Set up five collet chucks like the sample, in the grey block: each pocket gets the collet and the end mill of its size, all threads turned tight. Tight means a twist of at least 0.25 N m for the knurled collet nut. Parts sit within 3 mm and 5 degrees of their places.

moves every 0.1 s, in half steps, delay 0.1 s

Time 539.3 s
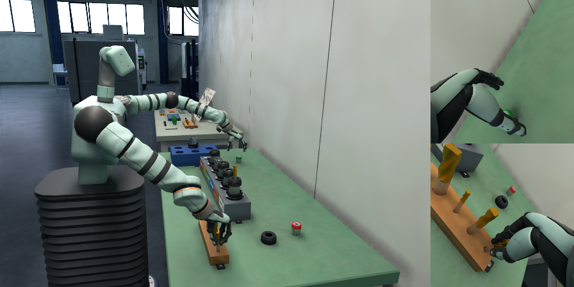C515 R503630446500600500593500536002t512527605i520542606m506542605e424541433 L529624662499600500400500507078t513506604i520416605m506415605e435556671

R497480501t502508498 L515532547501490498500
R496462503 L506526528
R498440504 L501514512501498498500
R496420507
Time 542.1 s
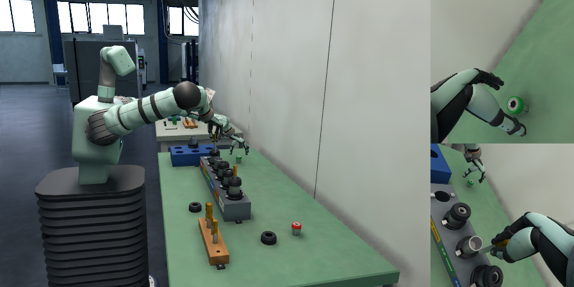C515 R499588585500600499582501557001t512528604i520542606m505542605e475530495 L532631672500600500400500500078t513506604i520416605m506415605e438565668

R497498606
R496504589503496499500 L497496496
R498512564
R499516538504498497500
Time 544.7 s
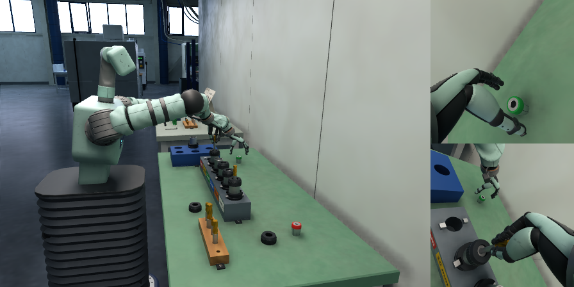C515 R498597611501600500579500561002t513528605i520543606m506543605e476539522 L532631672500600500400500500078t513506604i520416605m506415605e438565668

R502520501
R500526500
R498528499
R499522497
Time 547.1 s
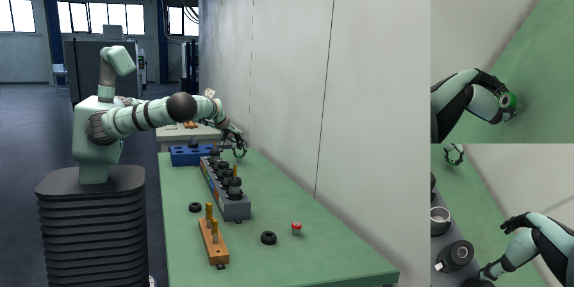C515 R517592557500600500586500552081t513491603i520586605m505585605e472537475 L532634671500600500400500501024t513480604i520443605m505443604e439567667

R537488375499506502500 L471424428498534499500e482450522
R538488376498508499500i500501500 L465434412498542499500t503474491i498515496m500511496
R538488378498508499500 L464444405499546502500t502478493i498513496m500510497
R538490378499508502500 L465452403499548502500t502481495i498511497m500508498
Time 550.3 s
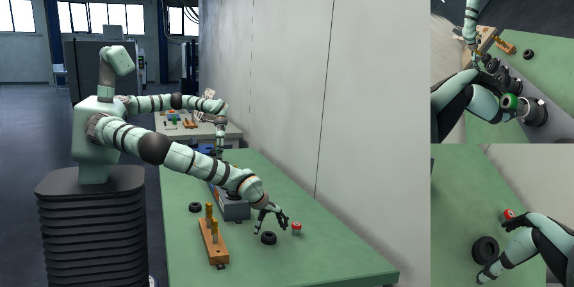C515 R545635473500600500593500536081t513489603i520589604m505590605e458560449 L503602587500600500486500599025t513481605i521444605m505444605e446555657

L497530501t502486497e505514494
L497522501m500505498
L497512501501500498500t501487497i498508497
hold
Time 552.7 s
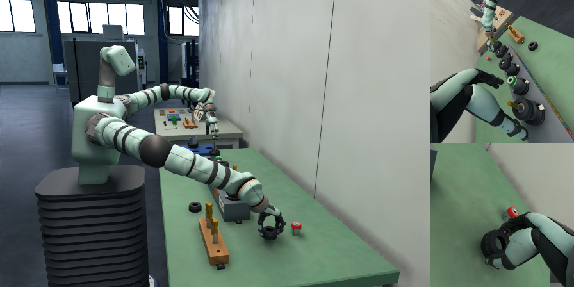C515 R545636473500600500593500536043t513513605i520568605m505567605e458561449 L493591615501600500458500591081t513511603i520412605m505411606e425545679

R489372522500492500500t501508499i500495499m500496499 L466506583502476501500
R487372531500486500500t501510499i499493499m500494499 L466506583500476500500
R482378547500480500500t501517497i499490499m500491498 L468506583499474502500
R475390565500472500500t502526494i499486498m500488497 L468506583499474502500
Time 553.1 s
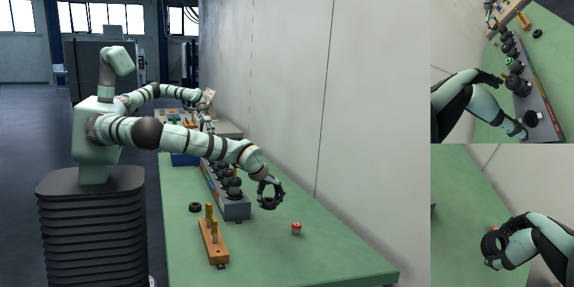C515 R543610477500600500591500542044t513511605i520568605m505567605e454548446 L486593634501600500442500581081t513511603i520412605m505410606e409544687

R466414588500462500500t502531492i499485498m500486496 L468506583502476501500
R461440606501456503500 L468506583502476501500
R458466617501450503500t502528493m500487497e527492527 L468506583500476500500
R456482621502448501500t502526494i498486498m500488497 L468506583500476500500
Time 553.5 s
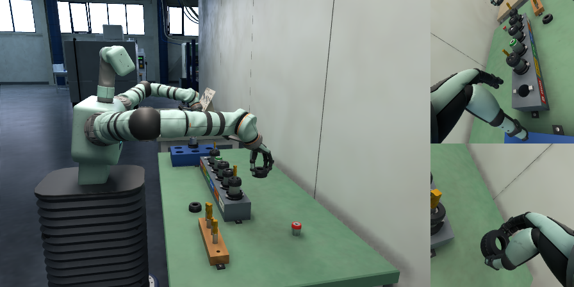C515 R536591496500600499576500564042t513512604i520568605m505567605e454543448 L479595652500600500427500568081t513511603i520412605m505410606e394543691

R453490624502446501500t501523495i499489499m500489498 L468506583502476501500
R453492624502446501500t501520496i499490499m500491498 L468506583502476501500
R453492622500446500500t501517497i499491499m500492498 L469510581500476500500
R455492623500448500500t501516497e550508562 L467518580500476500500
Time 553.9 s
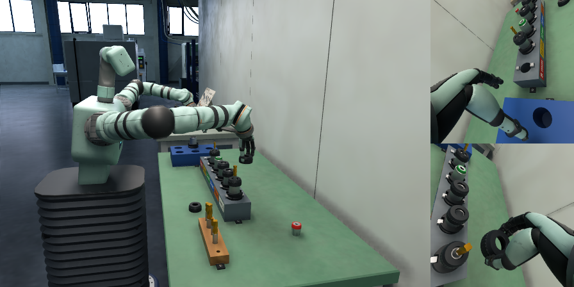C515 R527589522500600500545500589043t513512605i520568605m505567605e461544455 L473597671500600500416500554081t513511603i520412605m505410606e382541692

R455490623502448501500i499491499m500492498e552506575 L469526576502476501500
R453490622502448501500e548508579 L474536567502480501500
R453492622502448501500t501520497i499489499m500490498 L482548547500486500500
R455494618502448501500t502523495i499487498m500489497 L488552525501492498500
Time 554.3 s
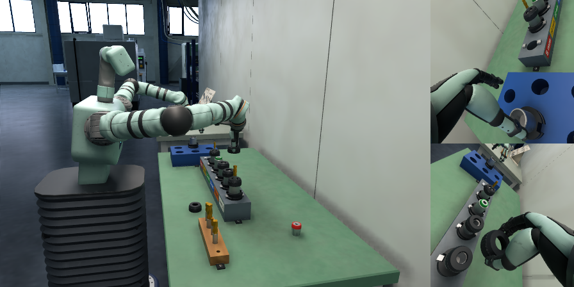C515 R517588550500600499506501600043t513512604i520568605m505567605e472545470 L466603688500600500408500538081t513511603i520412605m505410606e376540692

R455500618502448501500t502524495 L493544510
R456516612500450500500 L497530501502498501500
R460542600501456498500i498488498e519534607 L497514496
R467562577503466499500e510540588
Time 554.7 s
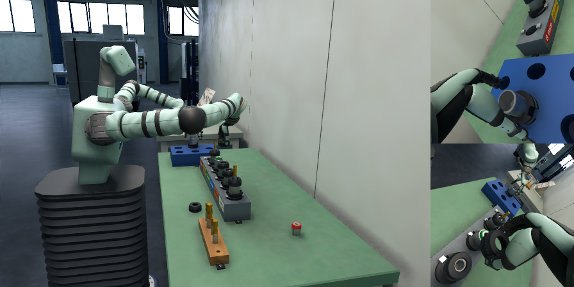C515 R508589577499600499467501594043t513512604i521567605m505566605e480550494 L465614692500600500406500534081t513511603i520412605m505410606e377542692

R480564541503480499500t502522496i498489499m500490498
R491552513
R496526500
R497504496500500500500
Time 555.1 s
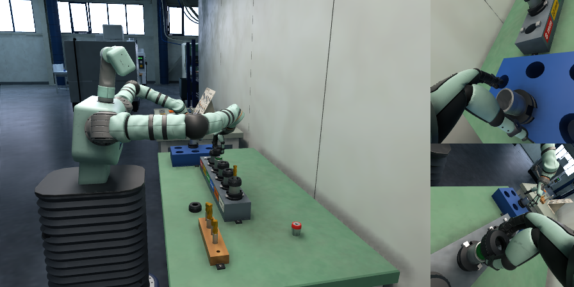C515 R503603588500600500451500587043t513512605i520568605m505567605e481558506 L465614692500600500406500534081t513511603i520412605m505410606e377542692

hold
R499496497
Rt501521496m500490498
L499496497
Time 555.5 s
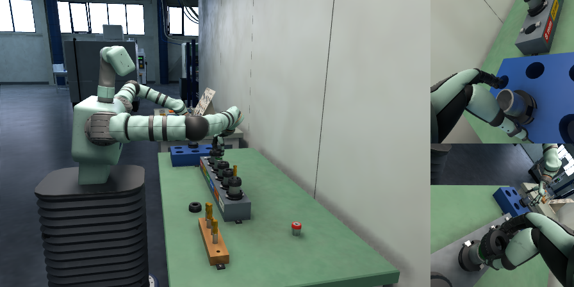C515 R503604588500600500451500587043t513512605i520568606m505567605e481558506 L465614692500600500406500534081t513511603i520412605m505410606e377542692

R499496493 L500494496
R500496491t501520496 L499494493
Ri499489498
hold
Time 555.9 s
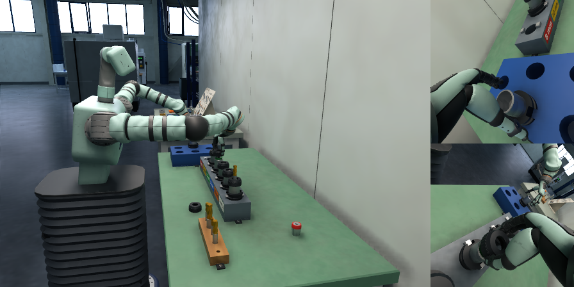C515 R503604588500600500451500587043t513512605i520568606m505567605e481558506 L465614691500600500406500534081t513511603i520412605m505410606e377542692

hold
R496510500
R496524500501500498500
R496526498
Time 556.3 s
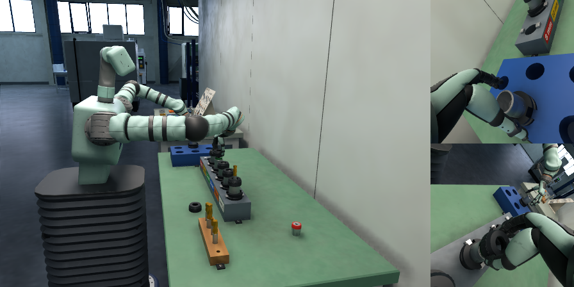C515 R503606588499600500451500587043t513512605i520568605m505567605e481559506 L465614691500600500406500534081t513511603i520412605m505410606e377542692

R497520496500502500500
R499510497500514500500
R496500498500528500500i499490499m500491498
R496498498500548500500
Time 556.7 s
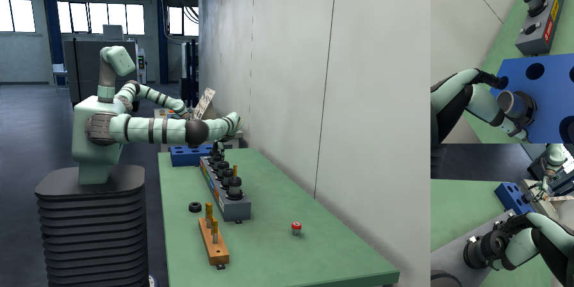C515 R503610588500600500455500589043t513511604i520567605m505566605e481562505 L465614691500600500406500534081t513511603i520412605m505410606e377542692

R498498499500568500500e498462463
R499498497500582500500
R496498498501590498500e491410491
R496498498501592498500
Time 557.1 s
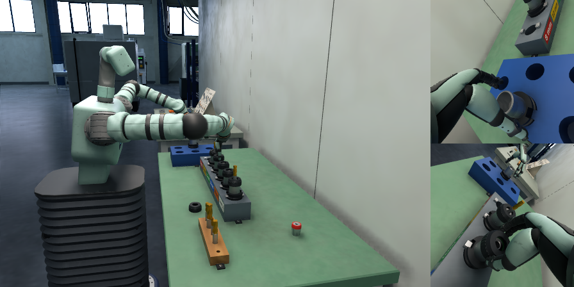C515 R503610588500600499502501600043t512511604i520567605m505566605e481553497 L465614691500600500406500534081t513511603i520412605m505410606e377542692

R496498498502588501500
R496500498500590500500
R498500499498600499500t505521496i499491499e490462562
R498498499500610500500
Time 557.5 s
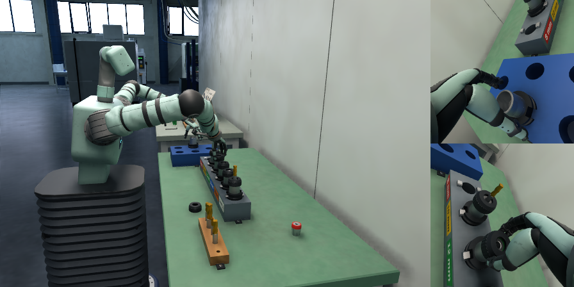C515 R503611588500600500565500576043t510511604i520567605m505567605e478536502 L465614691500600500406500534081t513511603i520412605m505410606e377542692

R498498499500614500500
R497498501498614499500e467472617
R499498502496614498500t505522496
R500498500496614498500
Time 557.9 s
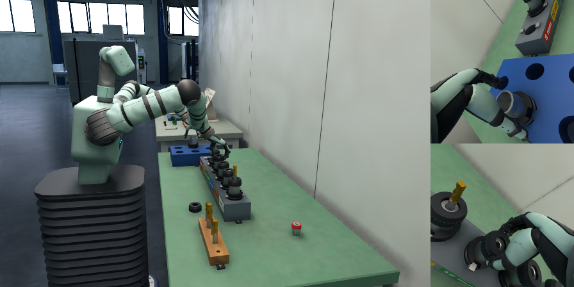C515 R503611588499600501600501501043t512511604i520567605m505566605e473529522 L465614691500600500406500534081t513511603i520412605m505410606e377542692

R500498500498614499500
R500498500497608501500
R497498501497566501500
R497498501500522500500
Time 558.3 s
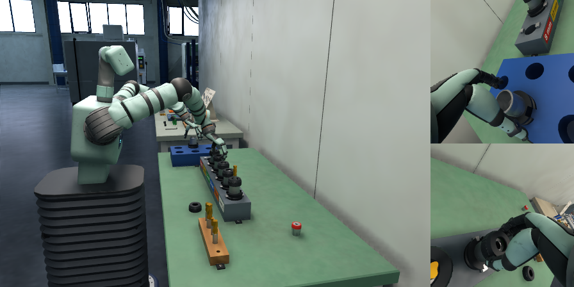C515 R503611588500600500566500425043t512511604i520567605m505566605e465531544 L465614691500600500406500534081t513511603i520412605m505410606e377542692

hold
R498498499
R500500500499498502500t504516498i500493500m500493499
R498498499499496502500t501506500i500498500m500498500
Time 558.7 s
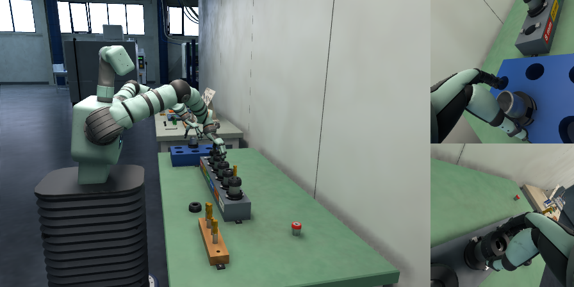C515 R503611588501600501558500419043t512511604i520567605m505566605e463532546 L465614691500600500406500534081t513511603i520412605m505410606e377542692

R499498497501490503500t500499500i500501500m500501500
R500498496505466507500t500499500i500501500m500501500
R500498496509440513500t500499500i500502500m500502500
R500498496511416519500t500499500i500503500m500502500
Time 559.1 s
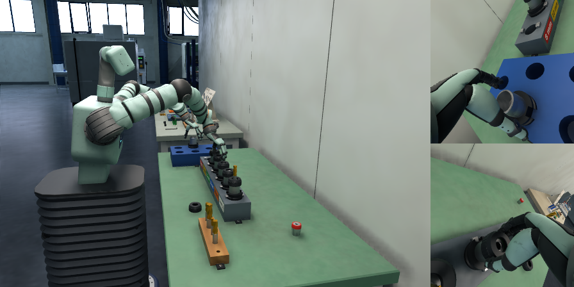C515 R503611588499600502568502427047t512508604i520568606m505568605e465530542 L465614691500600500406500534081t513511603i520412605m505410606e377542692

R499496497513400524500t499495500i500506500m500506500
R501496498507396526500t500493500i500506500m500507500
R502498501504394524500t500495500
R501498503502392514500t501499500m501503500
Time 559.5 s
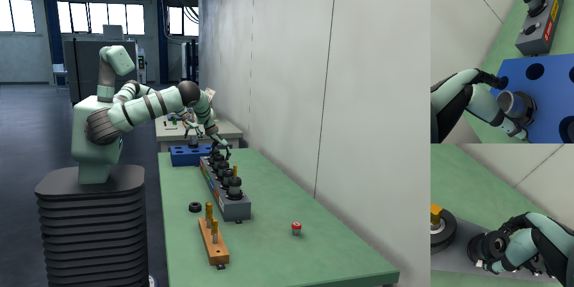C515 R503611588480598501597520488057t512504605i520574606m505573605e475533522 L465614691500600500406500534081t513511603i520412605m505410606e377542692

R499496502500394504500
R495496502499394502500
R494498499502394501500
R496498498502394501500
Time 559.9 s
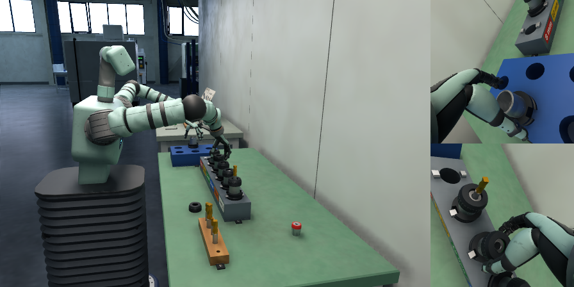C515 R503611588481596482574526561060t513503605i520575606m506576605e480544510 L465614691500600500406500534081t513511603i520412605m505410606e377542692

R496498498501392503500
R494498499501394503500
R494498499500396500500
R495498497500396500500
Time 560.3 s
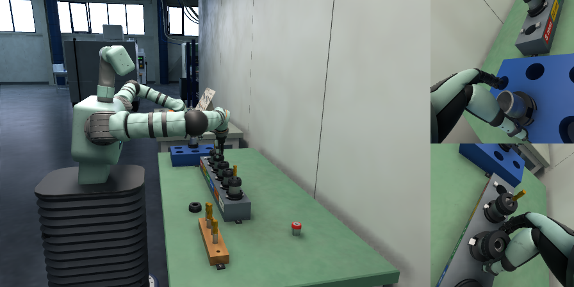C515 R503611588498597474506526596060t513503605i520575606m506576605e481556508 L465614691500600500406500534081t513511603i520412605m505410606e377542692

R494498495500394500500
R494498495500394500500
R494496495500396500500
R494496495500396500500 L499496497
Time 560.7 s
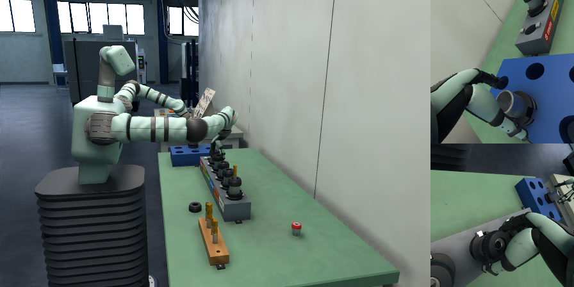C515 R503611588517597481434526571060t513503605i520575606m506576605e480563517 L465614691500600500406500534081t513511603i520412605m505410606e377542692

R496496494498394499500
R497496492499394497500
R497496492499396497500
R499496493499396497500
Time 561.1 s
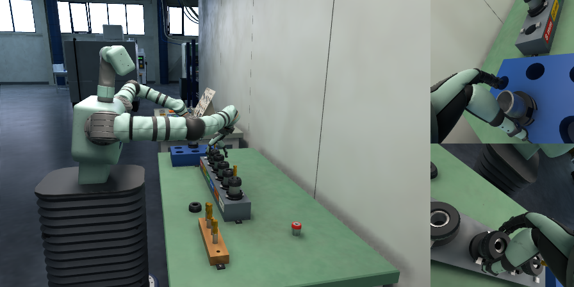C515 R503611588525597501403525501060t513503605i520575606m506576605e477564528 L465614691500600500406500534081t513511603i520412605m505410606e377542692

R501496494499396497500e490490535
R501496494497394496500e494486522
R501496494499402497500e499486511
R500496496498440499500
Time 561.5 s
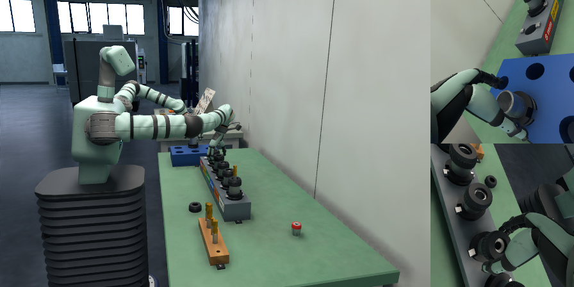C515 R503611588518597519433526431060t513503605i520575606m506576605e475562534 L465614691500600500406500534081t513511603i520412605m505410606e377542692

hold
hold
hold
R498496495500502500500t500505500i500496500m500495500 L498522499t500490502i500506501m500505500
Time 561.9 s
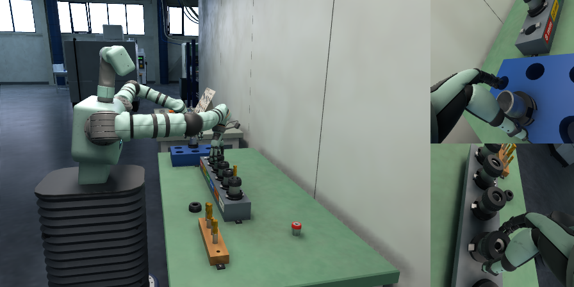C515 R503611587512597522453525415060t513503605i520575606m506576605e475561534 L465614691500600500406500534081t513511603i520412605m505410606e377542692

R498496495500504500500t500511500i500490500m500489500 L498546499t500484502i500511501m500511500
R499498497500506500500t500505500i500498500m500498500 L498546499t500485501i500511500m500511500
R499498497500510500500t501518498i500493499m499493498 L499534497t499490500i500507499m500511500
R497498496501534498500t502531493i499487498m499487496 L499516497t499498500i500507499m500512500
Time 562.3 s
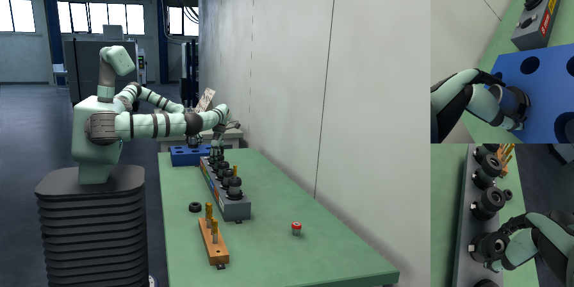C515 R503611587513597522451525416049t513508605i520569606m506569606e475561534 L465622691500600500406500534063t513497605i520423606m505420606e380545693

R495498497501562498500t504540488i499481497m499482495 Lt499504500i500511500m500512500
R495496497502588501500 Lt500492500i500502500m500502499
R494496499502604501500t505542485i498479496m500479495 Lt501472497i499507500m500507498
R496496500500610500500t505539487i497480496m500481495 L496492498t503456490i498513499m500513497
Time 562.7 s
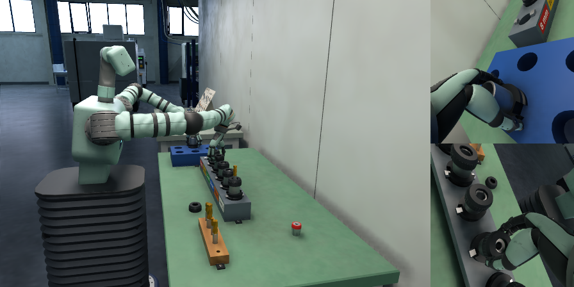C515 R503611587521597514420525445044t511511605i521568605m504568604e475559533 L466625691500600500406500534058t513499605i520429606m505428606e380546693

R497496501501612498500t505534490i498483497m500484496 L499490497t504454488i498519498m499518496
R497498501501612498500t504527493i498487498m500487497e515492452 L502486496t504456487i498521497m499521495
R499498502503612499500t502520496i498490499m501490498 L502482496i498522497
R502498501503612499500t501515497i498493499m501493499 L499476497t503457487
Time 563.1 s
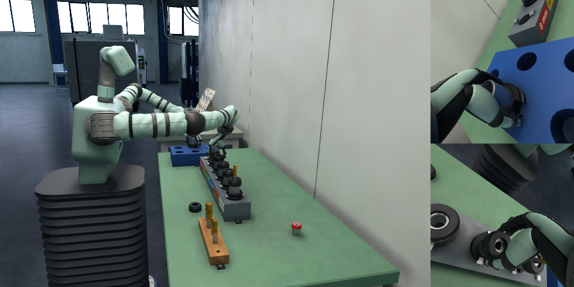C515 R503611588525597493406526523044t513511605i521568605m504568605e478558525 L465625691500600500406500534055t513494605i520426606m505426605e380546693

R501496498503612499500t500513498i498494499m501494499 L497468496
R502498496501612498500i499493499e507468454 L497458496
R504498497500612500500t500520497i499489499m500490498 L499444497
R504496497503612499500t501530493i498484498m499485497 L499418497
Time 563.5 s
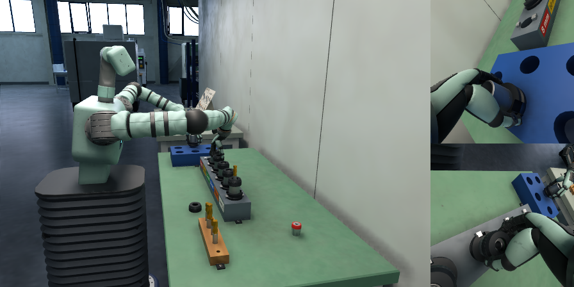C515 R503611588512596476456526586046t513510604i520569605m506569605e480553513 L465620692500600500406500534055t514494605i520426605m504426605e379544693

R504498495503612499500t502536490i498481497m499482496 L500408491
R504498493500610500500t502536489 L511418468
R504498493500610500500t502535490i498483497m500484496e480424528 L526436442
R504498493500610500500t502532491i498484497m500485496e474422548 L536456422
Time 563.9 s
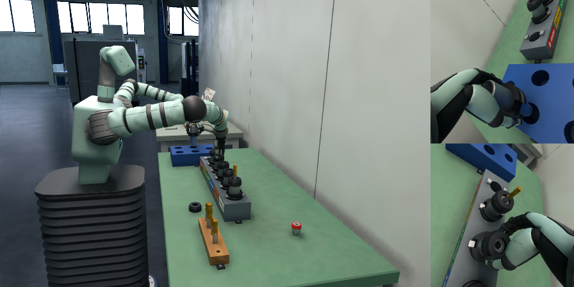C515 R503611588490597476536526590044t513511604i521568605m505568605e479541509 L466604689500600501406500534055t513494605i520426605m504426605e375540692

R502498492498612499500t502529493i498486498m500486497e471440559 L540472410
R502498492498612499500t501525495i498488499m499489498e467450566 L541482407e551506501
R501498489501612498500t501521496i498490499m499490498e464460574 L541486407t501458487e558510500
R499498488498612499500t501518497i498492499m499492499e463474575 L542484405e564506496
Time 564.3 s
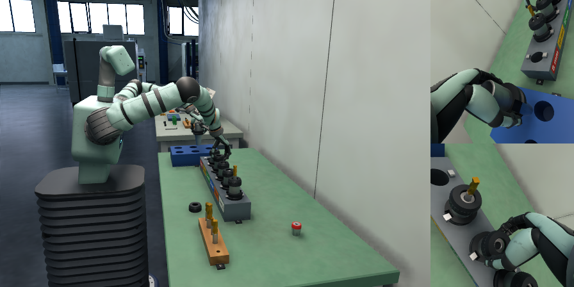C515 R503611588475596492591526532045t513510605i521568605m506568605e472526521 L475600671499600501406499534055t513494605i520426605m504426605e383541692

R498498490498612499500t500517497m500493499e470494570 L540486404
R497498492500610500500t500518497e482512556 L540488404
R495498491500610500500t500525495i499490499m500490498e492528547 L539492408
R495498491498610499500t502531493i499487498m500488497e493534546 L537496416
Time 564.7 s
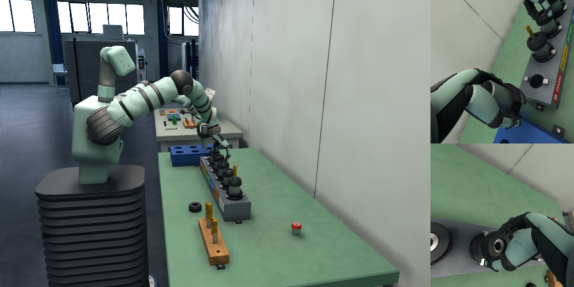C515 R504611588478597513584526452046t513509604i520567605m506567605e466523534 L485599651499600501406499534055t511494605i520427605m504426605e398542690

R495498493500602500500t503533492i499486498m500487497e498536535 L531500428
R494498495500564500500t503532492i498487498e503528517 L519504447
Rt504530493i498488498m499488497 L510508465
Rt504528494i498489498m499489497 L504502482
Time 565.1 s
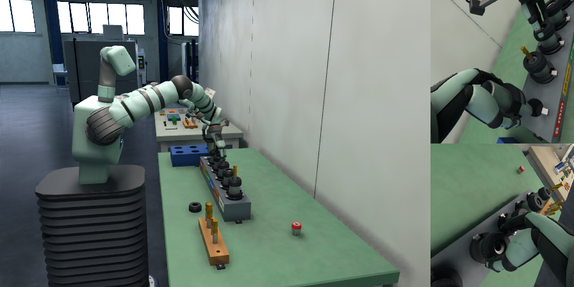C515 R503611587492597524533526409044t511509604i520566605m506567605e465527540 L492601636499600501406499534055t511494605i520426605m505426605e411544686

R495498496500500500500t504526495i499491499m500490498
Rt504524496i499492499m500491498 Lt505458487
R497498496t503522496m500492498
Rt503521497i499492499
